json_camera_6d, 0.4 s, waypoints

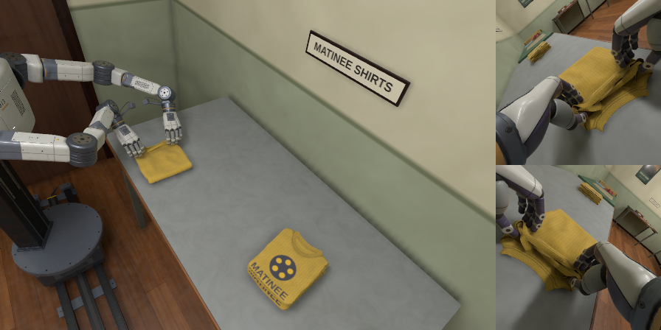R -511 -66 1402, 9 71 70, 71 44 -54, 23, tips 15 28 124, 21 66 126, 4 66 125, -13 66 122, -27 68 109. L -386 -119 1468, -13 81 58, -38 -58 72, 23, tips 15 -28 124, 21 -66 125, 4 -65 125, -13 -66 121, -28 -68 110. Base. Camera 1026, 8 -70 -71
{"right": {"position": [-0.511, -0.066, 1.402], "rotation": [0.693, -0.548, 0.468, 0.715, 0.440, -0.544], "gripper": 0.023, "thumb": [0.015, 0.028, 0.124], "index": [0.021, 0.066, 0.126], "middle": [0.004, 0.066, 0.125], "ring": [-0.013, 0.066, 0.122], "little": [-0.027, 0.068, 0.109]}, "left": {"position": [-0.386, -0.119, 1.468], "rotation": [-0.915, 0.123, -0.384, -0.381, -0.579, 0.721], "gripper": 0.023, "thumb": [0.015, -0.028, 0.124], "index": [0.021, -0.066, 0.125], "middle": [0.004, -0.065, 0.125], "ring": [-0.013, -0.066, 0.121], "little": [-0.028, -0.068, 0.110]}, "base": [0.000, 0.000, 0.000]}

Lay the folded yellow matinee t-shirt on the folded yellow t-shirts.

{"right": {"position": [-0.513, -0.071, 1.402], "rotation": [0.695, -0.547, 0.466, 0.715, 0.455, -0.531], "gripper": 0.034, "thumb": [0.015, 0.022, 0.124], "index": [0.021, 0.072, 0.126], "middle": [0.004, 0.073, 0.125], "ring": [-0.013, 0.072, 0.122], "little": [-0.027, 0.075, 0.109]}, "left": {"position": [-0.387, -0.125, 1.468], "rotation": [-0.914, 0.123, -0.386, -0.380, -0.592, 0.711], "gripper": 0.035, "thumb": [0.015, -0.021, 0.124], "index": [0.021, -0.073, 0.125], "middle": [0.004, -0.073, 0.125], "ring": [-0.013, -0.074, 0.121], "little": [-0.028, -0.076, 0.110]}, "base": [0.000, 0.000, 0.000]}
